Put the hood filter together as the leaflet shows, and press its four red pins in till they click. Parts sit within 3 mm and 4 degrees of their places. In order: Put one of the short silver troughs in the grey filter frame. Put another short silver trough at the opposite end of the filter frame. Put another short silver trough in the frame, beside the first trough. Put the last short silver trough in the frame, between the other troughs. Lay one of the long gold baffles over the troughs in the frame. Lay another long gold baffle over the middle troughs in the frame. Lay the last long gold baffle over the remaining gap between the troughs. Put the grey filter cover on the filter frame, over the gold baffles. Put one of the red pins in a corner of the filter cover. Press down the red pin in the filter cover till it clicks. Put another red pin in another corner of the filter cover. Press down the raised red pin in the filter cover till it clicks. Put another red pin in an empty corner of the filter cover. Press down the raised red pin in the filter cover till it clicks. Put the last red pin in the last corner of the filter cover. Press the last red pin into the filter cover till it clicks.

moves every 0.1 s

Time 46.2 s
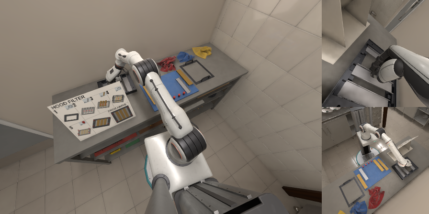C560 R400684414500600505408502460000t521558676i535574678m510575677r485561580l469560572e482581348

R501508500498500499500
R501508500498500499500
R501505500
R502502500
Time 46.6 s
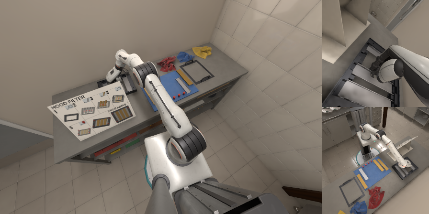C560 R399687414501600503408502460000t521558676i535574678m510575676r485561580l469560572e481586349

hold
hold
Rt501513495i498494498m499494497
Rt499500500i500499500m500499500
Rt500499500i500501500m500501500
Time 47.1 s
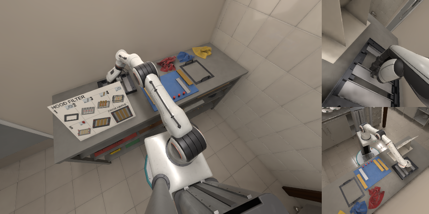C560 R399687414501600503408502460000t521556677i535575679m510575677r485561580l469560572e481586349

R501499499t500499500i500502500m500502500
R501494499t500499500i500502500m500502500
R502485499t500498500i500503500m500503500
R505471500t500495499i499507499m500506500r500499502l501497503
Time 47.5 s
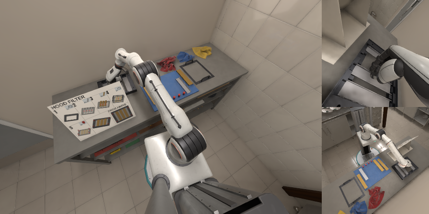C560 R400683414501600503408502460003t521554677i535578679m510579676r485561580l469560572e481584348

R510462499t500495500m499505501r500497509l500498504
R524467498502500501500r500499507l501497508
R539478497505499503500r500499503l501499505
R550488496507498505500r500500503
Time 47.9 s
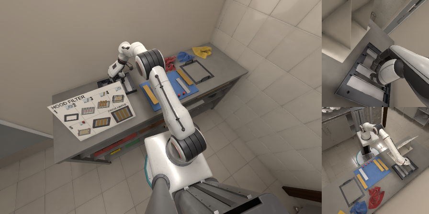C560 R409672414499600508408502460012t521549677i534584678m509583677r486559587l469556580e488568345

R554494495508497505500l500500502
R555497495509496505500r500500503l500500502
R555498496510496505500r500500503l501500502
R555498496509497505500r500500503l501500502
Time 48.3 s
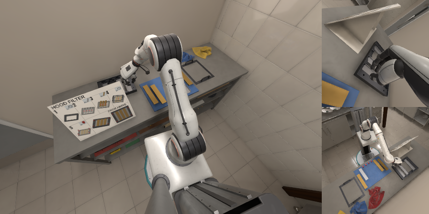C560 R435669414488596524411500455013t521549677i534584678m509583677r486558591l469556582e501551338

R555499496508497504500l501500502
R555499497506498502500r500499502l500499502
R554499497503499500500
R553499498501499497500
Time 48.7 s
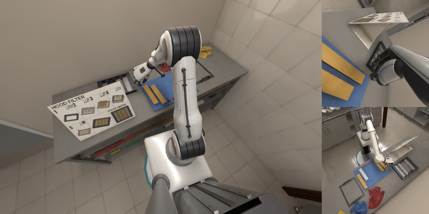C560 R456669413483593531412500453013t521549677i534584678m509583677r486557594l469555585e513544333

R553499498500500496500l501500500
R553500498500501495500
R553500498500501495500
R552500499500501495500
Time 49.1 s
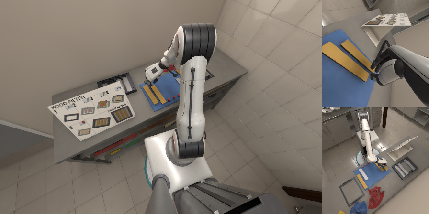C560 R482669413489594533411506454013t521549677i534584678m509583677r486557594l470555585e522541331

R553500499499501495500
R553500499497500496500
R554500500495500496500
R553501500492500496500
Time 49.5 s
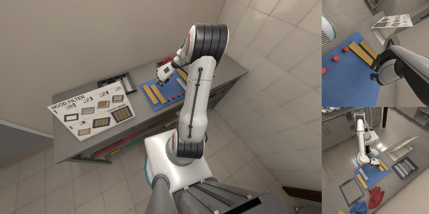C560 R506669413493596528412507454013t521549677i534584678m509583677r486557594l470555585e530541331

R553501501490500496500
R553502502488500496500
R554502501487500496500
R555502501488501496500
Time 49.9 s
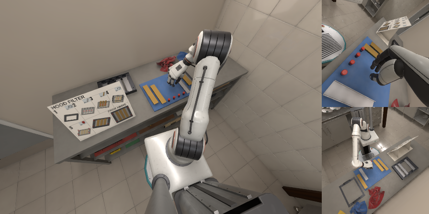C560 R529670412496599512412502453013t521549677i534584678m509583677r486557594l470555585e539548338

R554503501489501496500
R546510501491500497500
R536520501494500497500
R521521500497500497500
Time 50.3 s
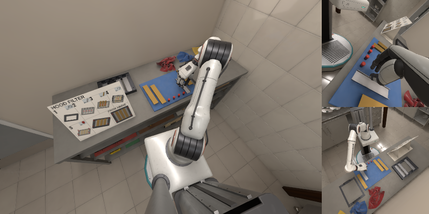C560 R547676412498600500412499453013t521549677i534584678m509583677r486557594l470555585e548559346

R508516499
R501509499
R499504500
R499501500
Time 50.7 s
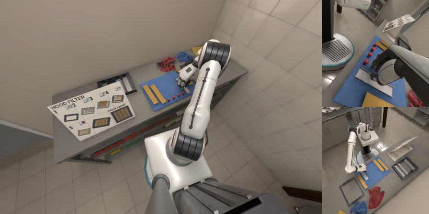C560 R548680412500600500412500453013t521549677i534584678m509583677r486557594l470555585e549562348

hold
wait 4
R499499499
R498499499
hold
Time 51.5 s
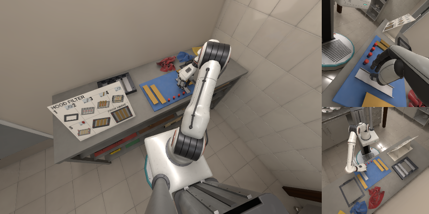C560 R548680412500600500412500453013t521549677i534584678m509583677r486557594l470555585e548562348

hold
hold
R500502499
R500506499
R500510499
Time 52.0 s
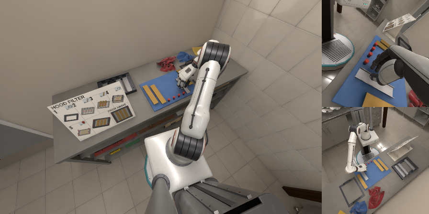C560 R548681412500600500412500453013t521549677i534584678m509583677r486557594l470555585e549563348

R500511499
R500508499
R500504499
R500501499
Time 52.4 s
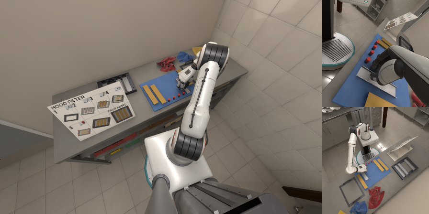C560 R548685413500600500412500453012t521550677i534584678m509583677r486557594l470555585e549565349

R500502499500500501500
Rt501500500
hold
R499502498
hold
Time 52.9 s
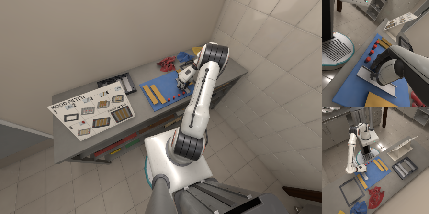C560 R548685413500600500412500453012t521550676i534584678m509583677r486557594l470555585e549565350

Rt500502500i499498500m500498500
Rt500504500i499496500m500496500
Ri500496500m500496500
Rt500505500i500495500m500496500
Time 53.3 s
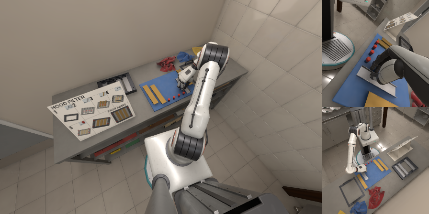C560 R548685413500600500412500453006t521552677i534580678m509579678r486557594l470555585e549565350

Rt500506500i500495500m500496500
Rt500506500i500495500m500496500
Rt500506500i500498500m500500501
Rt501510496i499496498m500496498r500500498l500500499
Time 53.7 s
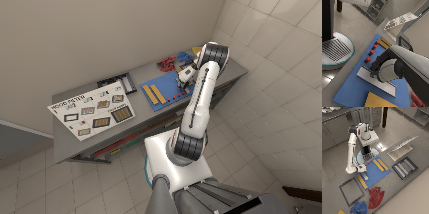C560 R548685413500600500412500453000t521556678i534576679m509577678r486557594l470555585e549565350

Rt502519492i498491496m499492495r500500496l501500496
Rt503527488i497487494m499488493r500500496
R499501498t503525489i497488495r500500496l501501496
R499496498t503525490i497488495r500500496l501501496
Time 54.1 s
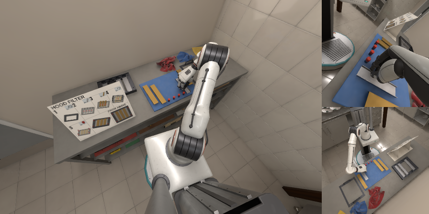C560 R548685413500600500412500453000t521558676i534575677m509575677r486557588l470556580e549565349

R498490498r500501496
R498477499500500500500r500501496l500501497
R494469499r500501496l500501497
R477472500
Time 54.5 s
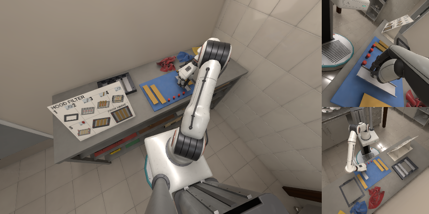C560 R545675413500600500412500453000t521558676i534575677m509575677r486558583l470557575e548561347

R460480501r500501497l500501497
R450490502500500500500
R447496501r499502498l500501498
R445499501501501501500
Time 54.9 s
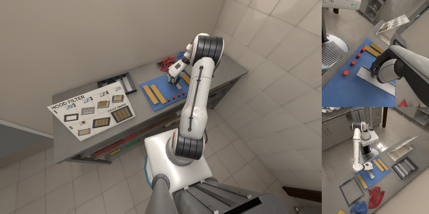C560 R524672413500600500412500453000t521558676i534575677m509575677r486559581l469558573e538555345

R446498502
R447499502r500502499l500501500
R446499502
R446499501501501502500
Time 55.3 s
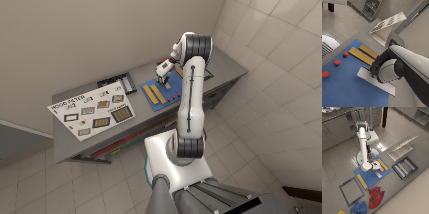C560 R500672414500600501411500454000t521558676i534575677m509575677r486561580l469560572e528554345

R446498502502501502500
R447498502
R447499502
R447499502502501501500
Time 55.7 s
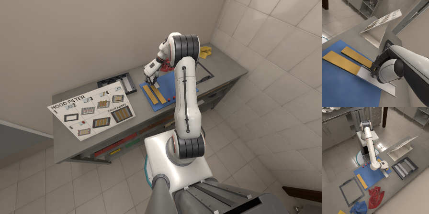C560 R476671415500600502411501454000t521558676i534575677m509575677r486561580l469560572e518555345

R446499502
R447499502502501502500
R447499502
R447498501
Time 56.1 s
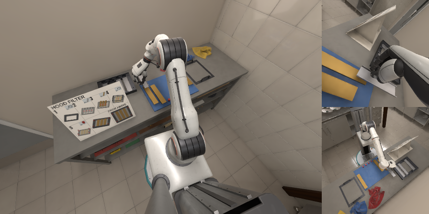C560 R452671416499600503411501455000t521558676i534575677m509575677r486561580l469560572e508558346

R447499499
R447499497502501502500
R448499494
R449498491
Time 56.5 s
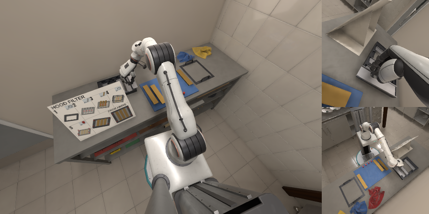C560 R428671414498600504410500456000t521558676i534575677m509575677r486561580l469560572e498562345

R448498489
R449498488502501501500
R449499486
R449498485
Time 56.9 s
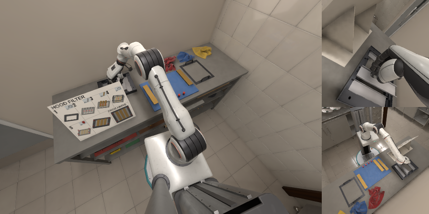C560 R408671409499600505410501457000t521558676i534575677m509575677r486561580l469560572e487567343

R451500485501500502500
R457505487
R465511489
R480512494
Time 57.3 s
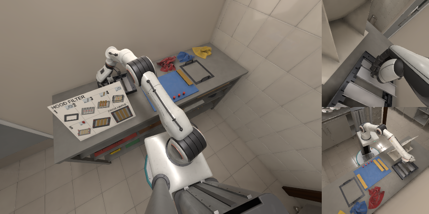C560 R387675403498600505410501457000t521558676i534575677m509575677r486561580l469560572e478574342

R494510498501501501500
R501505501
R502503500
R502501500
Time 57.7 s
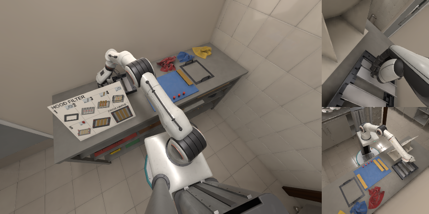C560 R387678403498600506409500457000t521558676i534575677m509575677r486561580l469560572e477576342

hold
R501499500
hold
R501499499
hold
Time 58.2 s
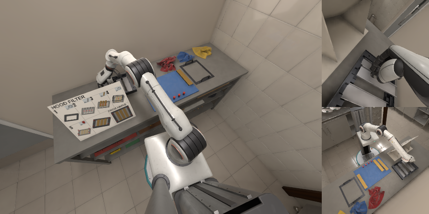C560 R387678403497600506410500457000t521558676i534575677m509575677r486561580l469560572e477576342

hold
hold
R502498500
R503498500
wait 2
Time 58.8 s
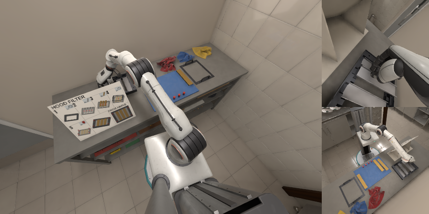C560 R387678403497600506410500457000t521558676i534575677m509575677r486561580l469560572e477576342

hold
R502504499501501499500
R502508499501501498500
R502509499
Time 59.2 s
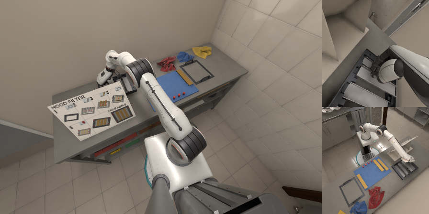C560 R387681403499600507409502458000t521558676i534575677m509575677r486561580l469560572e476577342

R501507499
R502505498
R502504497
R502504498499500499500
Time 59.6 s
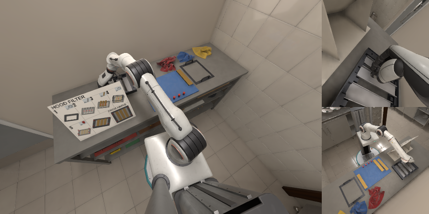C560 R388684402499600507409502458000t521558676i534575677m509575677r486561580l469560572e476578342

R501505500498500499500
R501506501498500499500
R501504501498501499500
R501501500
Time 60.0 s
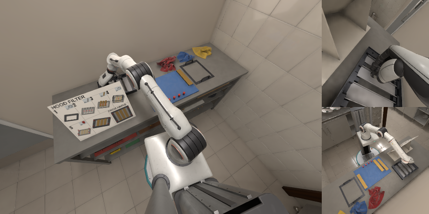C560 R388686403501600503409503459000t521558676i534575677m509575677r486561580l469560572e475582344

R501501499
hold
hold
Rt502512496i498494498m499494497
Rt500501500i500500501m500500501
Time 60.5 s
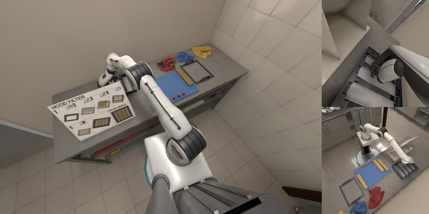C560 R387686403501600503409502459000t521557676i534575678m509575677r486561580l469560572e475583344

Rt500499500i500501500m500501500
Rt500499500i500502500m500502500
Rt500499499i500502499m500503499
Ri500502499m500503500
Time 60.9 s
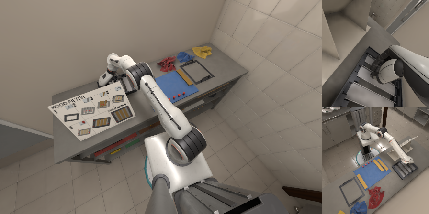C560 R387686403501600503409503459001t521554676i534577677m509576676r486561580l469560572e475583344

Rm500503501
Ri500501500m500503501
R501497500m501504501
R501492500m501504501
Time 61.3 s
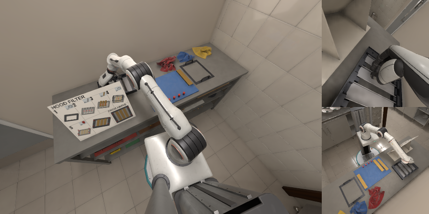C560 R388686403501600503409503459003t521554676i534578677m509579676r486561580l469560572e475583344

R501483499m501503502
R501473499t500499501i500501501m500501501r500499502l500499502
R501472499r500497508l501497507
R502478499t500499501i500501501m499500500r500498505l501498504
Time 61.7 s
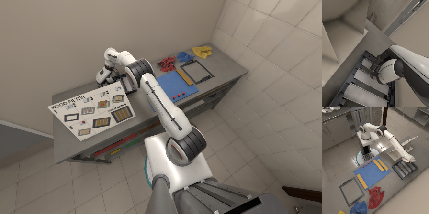C560 R387677403501600504409503459005t521553676i534579678m510581678r486560583l469558575e476578342

R502487499i500501500r500496506l501498506
R501493500t501499500r500497505l501499506
Rl501499506
Rr500500503l501500503
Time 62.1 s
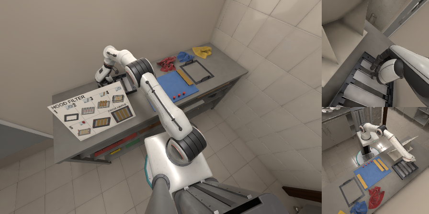C560 R387674403501600503409503459007t521552677i534580678m509581678r486556591l470556584e476577342

Rr500501502
Rt500498500i500504501m500499500
Rt499484503i499520504m499491491
Rt499461504i498543504m498477465
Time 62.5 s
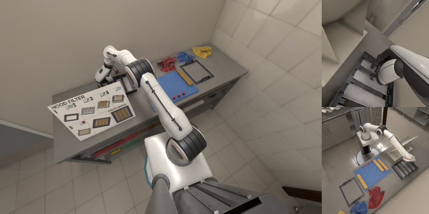C560 R387674403501600503409503459021t521542679i533595681m508573670r486556593l470556584e476577342

Rt500445500i490555499m499481443r500500501
Rt501451495i491544494m501494446r500501501
Ri492523494m502502470
Ri496508497
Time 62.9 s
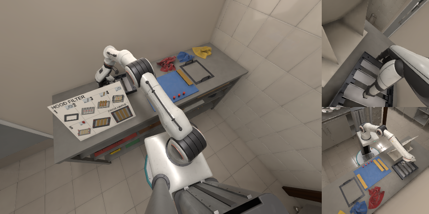C560 R387674403501600503409503459096t521486676i523647677m509560609r486557594l470556584e476577342

Rm500502496
Rm500502497
R505499500t500510501i500495501
R510499502t500516502i500489502
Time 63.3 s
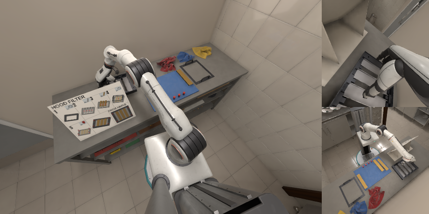C560 R389674403501600503409503459090t522491676i522644677m509562606r486557594l470556584e477576342

R520498507t500515501i500486501
R533498512501499501500t500512500i500486500
R543498515t500511500i500488500
R548498516501500501500t500512500i500487500
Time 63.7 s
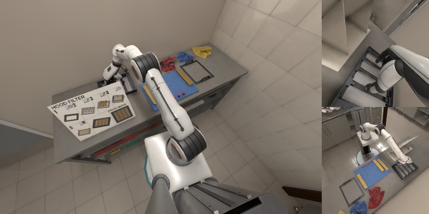C560 R403673409500600505409502458064t522509677i522626678m509562606r486557594l470556584e483571343

R550498518502499501500t500512500i500487500
R551498518502499501500t500510500i500488500
R551498517502499501500t500509500i500488500
R551498517502500501500t500509500i500488500
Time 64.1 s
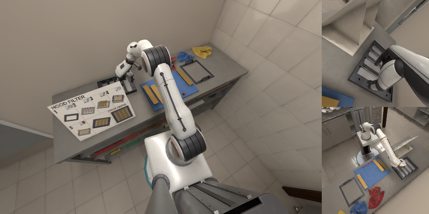C560 R425673418497600509410501457042t522522677i522609678m509562606r486557594l470556584e494565346

R552499516502500501500t500509500i500495500
R552499515502499501500t500502500i500496500
R552499513503499501500t500503500
R552498511503499501500t500502499i500497499
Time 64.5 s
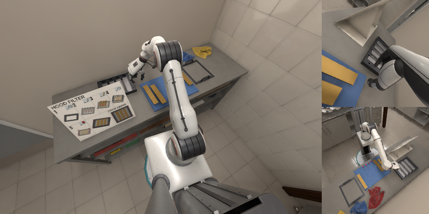C560 R448673425494599513410500457033t522528677i522604678m509562606r486557594l470556584e505561347

R553498509502499501500t500512498i500489498m500500497r500500497l500500498
R553499508502499501500t500504500i500497500m500500499r499500500l500499500
R554499508503500501500t501511499i501490499m500500497r500500498l500500498
R554499507503500501500t499495501i499505501m500500502r500500502l500500501
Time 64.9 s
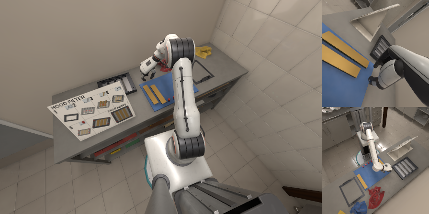C560 R471672429491598517410499456019t522538676i523595677m509562603r486557592l470556583e516559348

R553499507503499501500
R553499508503499501500t499493501
R553498508502499501500
R553499509502499501500
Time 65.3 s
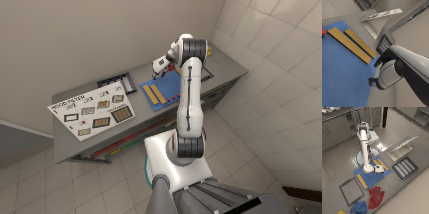C560 R494672433487597521411498454030t521531677i521602678m509562605r486557594l469556584e527559349

R552499510503500501500
R551499510503500501500
R552499512502499501500
R552499512502499501500
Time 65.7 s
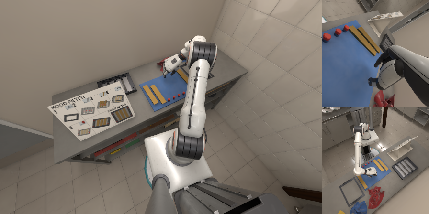C560 R517672439484596524412497453030t521531677i521602678m509562605r486557594l469556584e538563351

R552500513502500500500
R551499513502500500500
R551499512502500501500
R552499513502500500500
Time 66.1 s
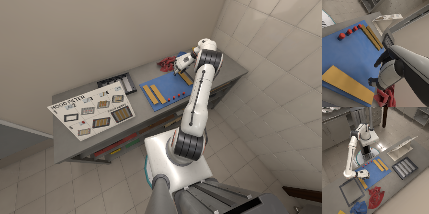C560 R540671445482595527412496453030t521531677i521602678m509562605r486557594l469556584e549574354

R547505512502500500500
R536516509
R524521506501500499500
R509517503
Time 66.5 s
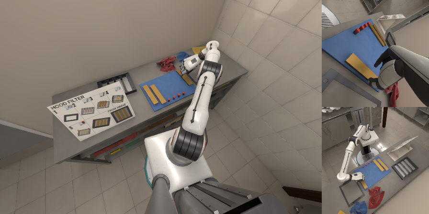C560 R554678449481594528412496452030t521531677i521602678m509562605r486557594l469556584e557590357

R501509501
R498504500
hold
hold
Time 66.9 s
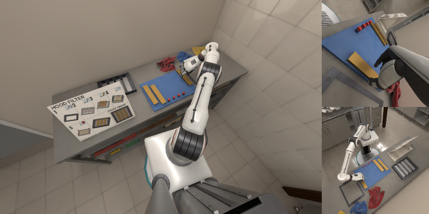C560 R554680450482594528412497452030t521531677i521602678m509562605r486557594l469556584e557592358

hold
hold
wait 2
R498499498
hold
